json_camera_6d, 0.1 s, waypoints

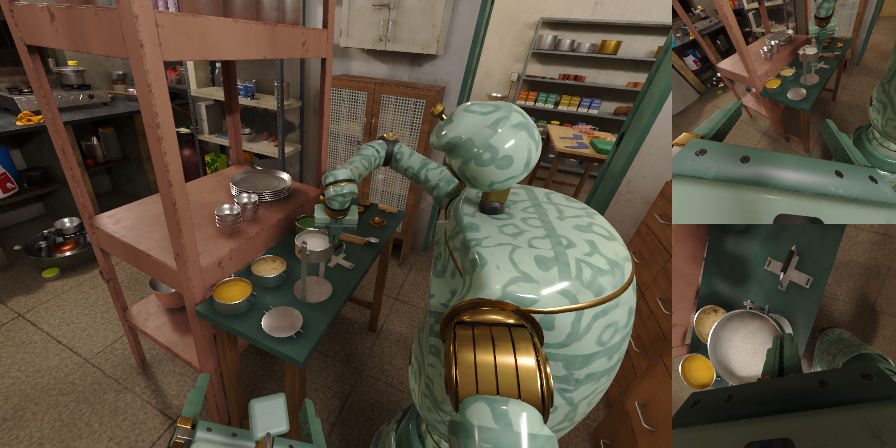R -8 43 917, -8 64 76, 100 4 7, 3. L -88 194 353, -21 -13 97, 90 37 24, 110. Base. Camera 689, 6 -86 -50
{"right": {"position": [-0.008, 0.043, 0.917], "rotation": [-0.020, -0.768, 0.641, 0.997, 0.036, 0.075], "gripper": 0.003}, "left": {"position": [-0.088, 0.194, 0.353], "rotation": [0.385, -0.922, -0.036, 0.898, 0.365, 0.244], "gripper": 0.110}, "base": [0.000, 0.000, 0.000]}

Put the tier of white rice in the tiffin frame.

{"right": {"position": [-0.014, 0.116, 0.959], "rotation": [-0.023, -0.768, 0.640, 0.996, 0.037, 0.080], "gripper": 0.000}, "left": {"position": [-0.087, 0.194, 0.353], "rotation": [0.385, -0.922, -0.030, 0.898, 0.367, 0.245], "gripper": 0.110}, "base": [0.000, -0.001, 0.000]}
